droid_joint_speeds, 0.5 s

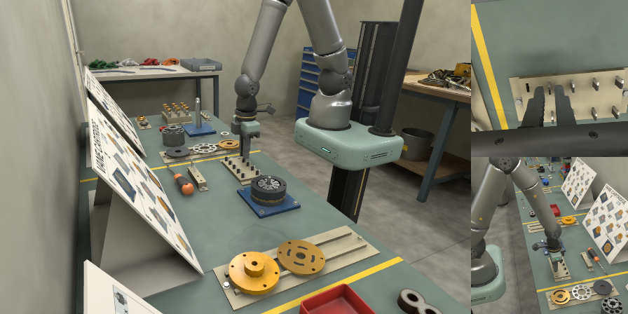R joints 0 25 0 136 1 19 1, 390 1 44, 0 0 -100, 2 100 0, 13. Torso joints 516. Base. Camera 816 794 447, -40 -81 -42, -90 44 2

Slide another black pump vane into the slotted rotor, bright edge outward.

[0.00, 0.05, 0.00, 0.00, 0.00, -0.05, 0.00, 0.88, 0.000, 0.000, 0.000, 0.000]
